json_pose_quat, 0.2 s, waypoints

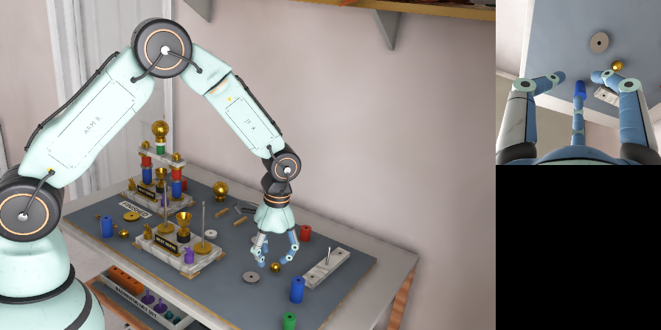R 388 -284 132, -1 1 -100, 100 -8 -1, 46, tips 0 -31 146, 27 15 146, -27 16 147. Base. Camera -351 -727 754, 74 53 -41, 60 -80 6
{"arm": {"position": [0.388, -0.284, 0.132], "rotation": [0.007, -0.734, -0.679, 0.001], "gripper": 0.046, "thumb": [0.000, -0.031, 0.146], "index": [0.027, 0.015, 0.146], "middle": [-0.027, 0.016, 0.147]}, "base": [0.000, 0.000, 0.000]}

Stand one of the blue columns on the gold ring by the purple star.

{"arm": {"position": [0.423, -0.347, 0.112], "rotation": [0.001, -0.733, -0.680, 0.001], "thumb": [0.000, -0.030, 0.146], "index": [0.026, 0.015, 0.146], "middle": [-0.028, 0.016, 0.146]}}
